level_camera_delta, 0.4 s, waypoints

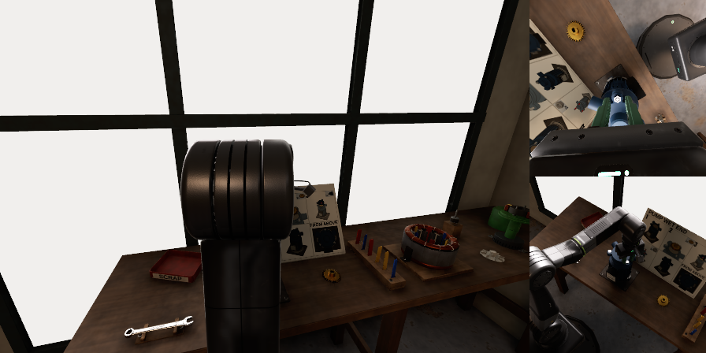R 39 353 569, 0 100 0, -29 0 -96, 26. Base. Camera 1350, 0 30 95, 100 0 0

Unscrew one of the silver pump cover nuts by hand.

R499514501501500499474
